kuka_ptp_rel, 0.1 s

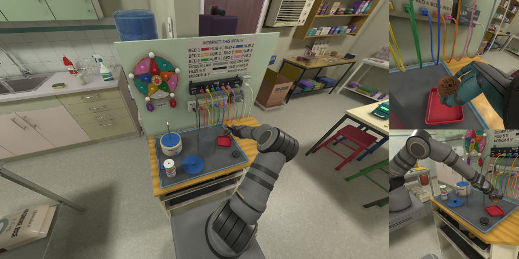R joints 61 50 31 92 33 0 -19, 564 -286 112, 41 33 -85, 62 -79 -1, 33, tips 12 7 105, 12 68 105, 6 38 52. Torso joints 569. Base. Head -18 44. Camera 18 132 766, 68 -22 -69, -31 -95 0

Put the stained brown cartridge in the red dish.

PTP_REL {A1 0.04, A2 0.70, A3 0.19, A4 -0.26, A5 -0.36, A6 -0.34, A7 -0.05}
GRIP(18.1)
